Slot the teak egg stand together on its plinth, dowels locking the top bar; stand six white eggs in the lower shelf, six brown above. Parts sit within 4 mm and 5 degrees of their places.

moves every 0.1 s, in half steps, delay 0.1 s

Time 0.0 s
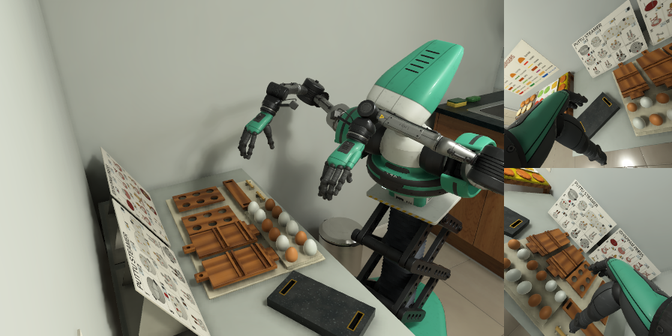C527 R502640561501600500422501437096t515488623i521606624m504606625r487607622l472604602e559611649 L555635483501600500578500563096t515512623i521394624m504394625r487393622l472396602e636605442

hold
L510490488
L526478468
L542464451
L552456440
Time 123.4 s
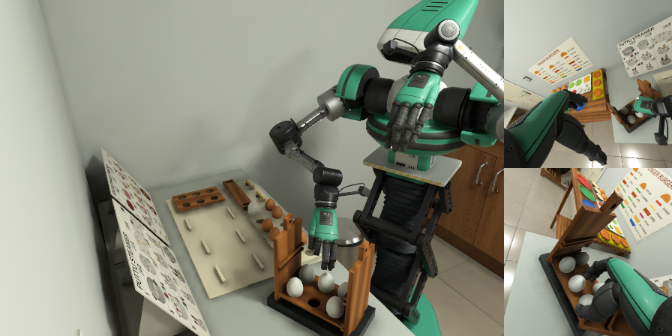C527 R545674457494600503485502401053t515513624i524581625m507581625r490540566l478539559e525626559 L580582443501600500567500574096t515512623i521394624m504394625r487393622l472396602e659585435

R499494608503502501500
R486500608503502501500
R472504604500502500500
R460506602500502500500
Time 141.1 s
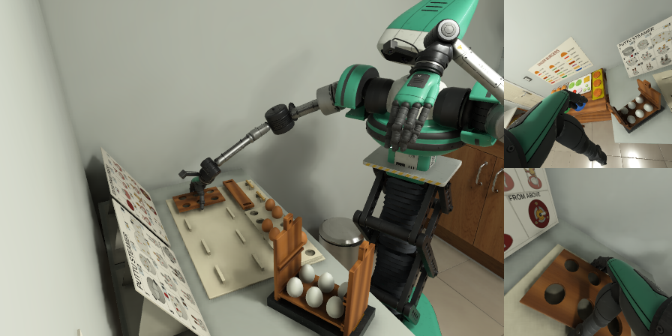C527 R435705588486599498461496592096t516475615i521617617m504614621r487614618l472607600e523624600 L580582443501600500567500574096t515512623i521394624m504394625r487393622l472396602e658585436

Rt499507504i500495502m500499500r500499500l500501499
Rt500520508i500489504m500497499l500503498
Rt501530509i499485505m500493500r500497501
Rt501528508i499486505m500491502r500495502l499501499
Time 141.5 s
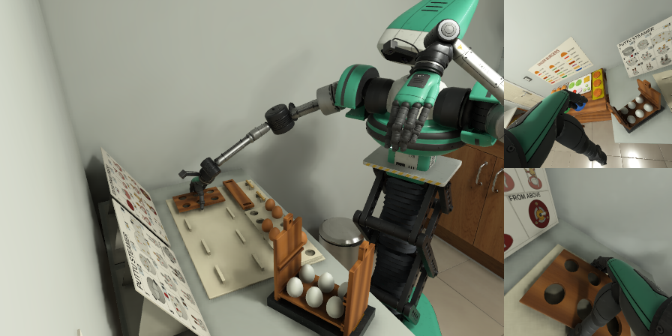C527 R436705588487599498461496592096t515477617i521614618m504613622r487614617l472606601e523624600 L580582443501600500567500574096t515512623i521394624m504394625r487393622l472396602e659585435

Rt499526507i500483506m500488503r500494502l500499501
Rm500487503r501493502
Rt498526506
Rm501489502r501495502
R500486500
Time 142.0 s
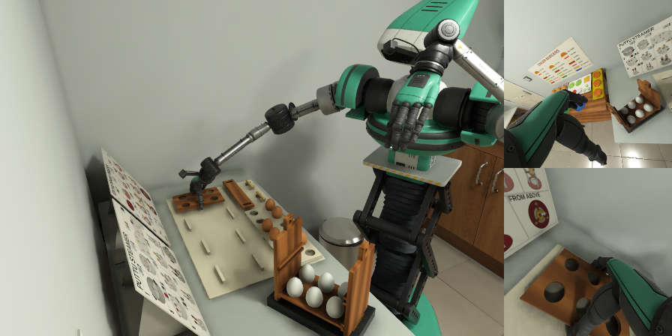C527 R436705588486599498461497592096t517479618i521614619m504612622r487613618l472606601e523623600 L580582443501600500567500574096t515512623i521394624m504394625r487393622l472396602e658585436

R502460499
R510440493500498500500t497525506r500493502
R526432480500494500500
R547440460500486500500
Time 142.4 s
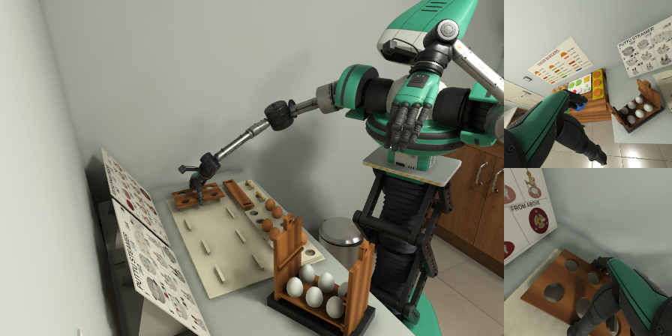C527 R436698587486599498460497592096t517480619i521614619m504613622r488614618l472606601e523620604 L579582443501600500567500574096t515512623i521394624m504394625r487393622l472396602e658585436

R568454440500476500500t496525505r501494502l500499501
R581470429500468500500
R586482427499464498500
R588488426499462498500t496523505
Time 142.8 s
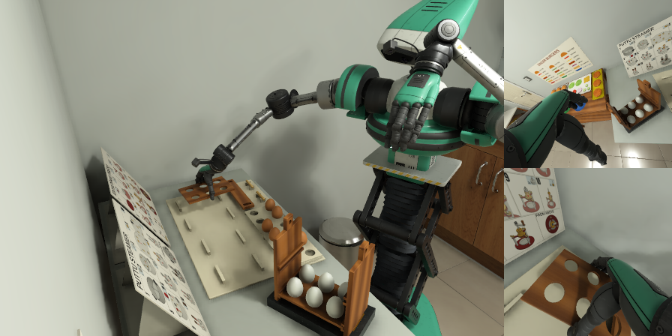C527 R451688574486599496444496583096t516480619i521614619m504613622r488614617l472606601e525610617 L580582443501600500567500574096t515512623i521394624m504394625r487393622l472396602e658585436

R587490424499462498500
R587490424499462498500
R586492427501460497500
R582492428501460497500t495522505r501492503
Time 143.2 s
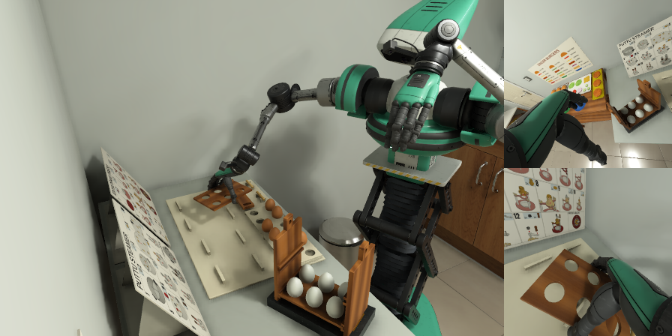C527 R469686559488599492423496564096t516480619i521614619m504613622r488614617l472605601e526607620 L580582443501600500567500574096t515512623i521394624m504394625r487393622l472396602e658585435

R579492430499460498500e498498496
R578492433499460498500e498500496
R576492434500460500500e497504495
R576494434499460498500
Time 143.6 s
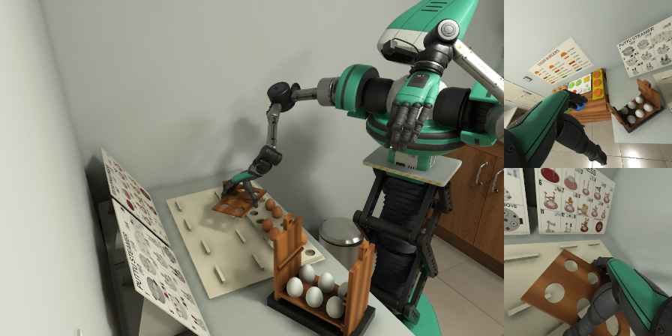C527 R484684546492599490410497543096t515480619i521614619m504613622r488614618l473605602e526607619 L580582443501600500567500574096t515512623i521394624m504394625r487393622l472396602e658585436

R574492433497460499500
R574494435500462500500
R575494437500462500500t496521505m501488502r500491503
R573492436499460498500
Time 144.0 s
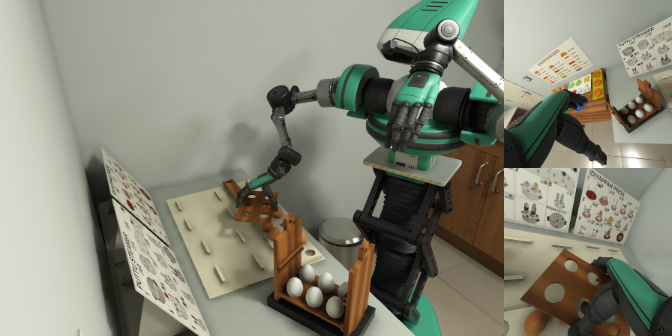C527 R500683532495599488401497515096t515480619i521614619m504613622r488614618l473605602e525611617 L580582443501600500567500574096t515512623i521394624m504394625r487393622l472396602e659585436

R573492436499460498500
R574492435500462500500
R576492434500462500500
R578492433499460498500t497520505r501491503l499499500e495532460
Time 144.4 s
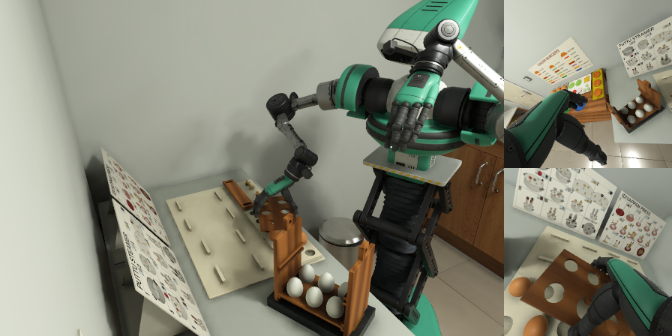C527 R516681519499599487401498487096t515479619i521614619m504613622r487614618l473605602e525618611 L580582443501600500567500574096t515512623i521394624m504394625r487393622l472396602e659585435

R580492432499460498500e495532455
R579490430497460499500e499536449
R582490428498460501500e500538444
R584488428500462500500t496520505i499482506r500490503l499503498e502538434
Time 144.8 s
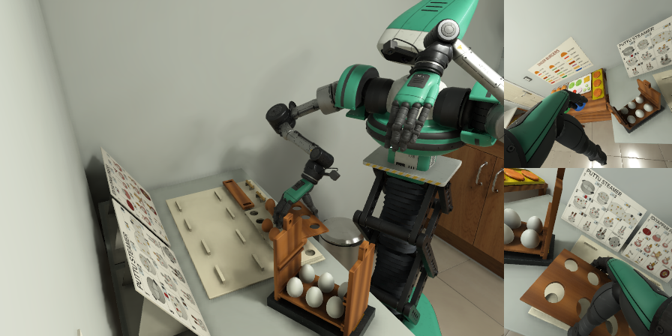C527 R533680504504599487409498459096t516479618i521614619m504613622r488613618l473603603e524625602 L580582443501600500567500574096t515512623i521394624m504394625r487393622l472396602e658585436

R586488427500462500500e505534427
R585488425499464498500e508532424
R582488424499464498500e511528420
R572490421499468498500e514522418
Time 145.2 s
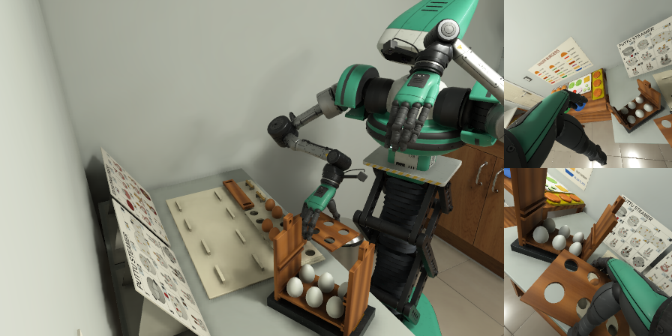C527 R551678489507599488424498435096t516479618i521614619m504612623r487613618l473603603e525633587 L580582443501600500567500574096t515512623i521394624m504394625r487393622l472396602e659585436

R554490416500474500500t496519505i500483505r501490503e516516418
R528490423498482501500e514506430
R499494437
R485496458
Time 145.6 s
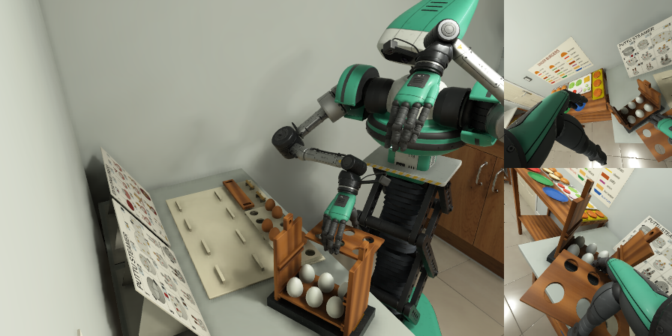C527 R563676472509599490438498422096t516478618i521613620m504612623r487613618l473603603e529636570 L580582443501600500567500574096t515512623i521394624m504394625r487393622l472396602e659585436

R488498481
hold
hold
hold
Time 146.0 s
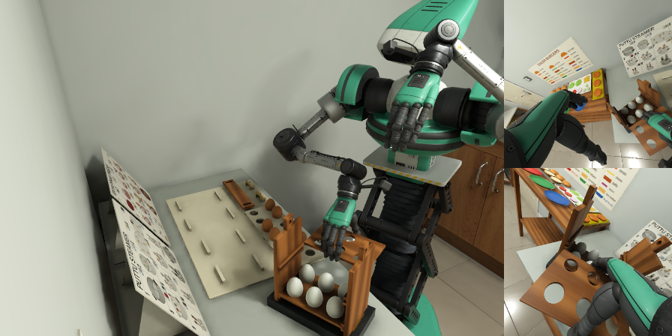C527 R561676467510599490438498421096t515478618i521613620m504612623r488613618l473603603e529636566 L580582443501600500567500574096t515512623i521394624m504394625r487393622l472396602e659585435

R497494495501502497500
R496492488501504497500
R497492490
hold
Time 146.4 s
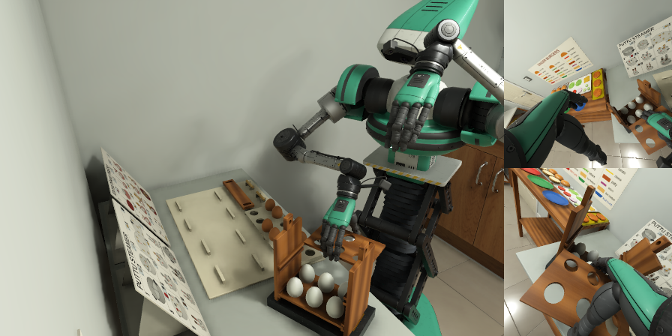C527 R561675466511599490437499422096t515478618i521613620m504612623r488613618l473603603e529636565 L580582443501600500567500574096t515512623i521394624m504394625r487393622l472396602e659585436

hold
hold
R497500499t497519505r501489503l498503499
R496500497
R493500495
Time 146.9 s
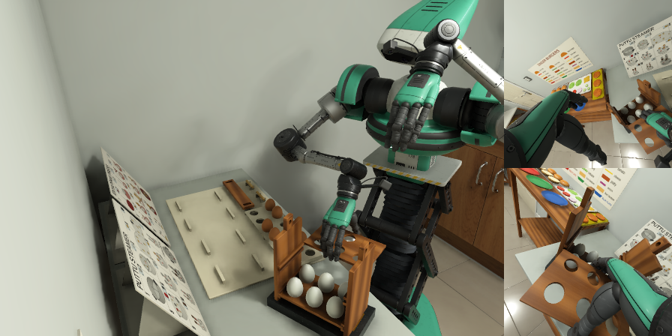C527 R560675465511599490437499423096t516478618i521613620m504612623r488613618l472604602e530636564 L580582443501600500567500574096t515512623i521394624m504394625r487393622l472396602e659585435

R494498492
R495498494r501490503l500499501
hold
hold
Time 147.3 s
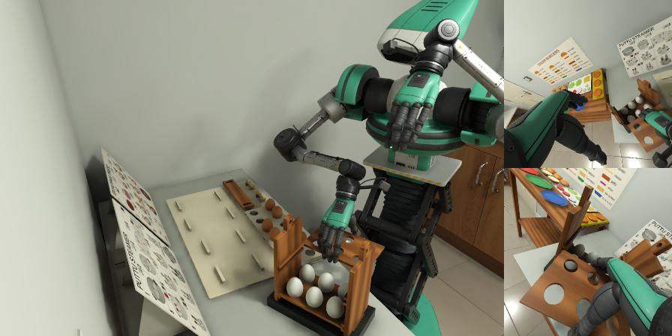C527 R559675464511599490437499422096t515478618i522613620m505612623r488612618l471606601e530636564 L580582443501600500567500574096t515512623i521394624m504394625r487393622l472396602e659585435

hold
R505498504t499520505m500490501r500490503l501499501
R507498510
R506500508500502500500
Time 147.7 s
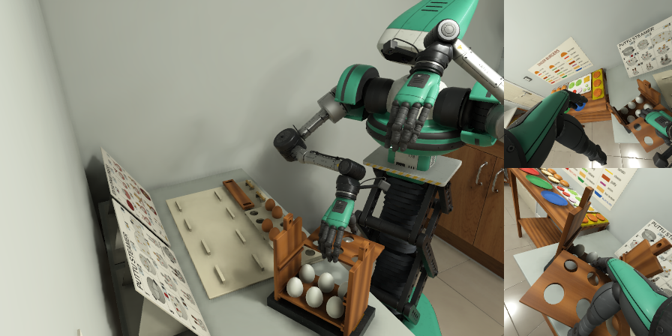C527 R560675465511599490437499422096t516478618i521613620m504612623r488612618l472605602e530636565 L580582443501600500567500574096t515512623i521394624m504394625r487393622l472396602e659585435

hold
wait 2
R502498499
hold
R499498494
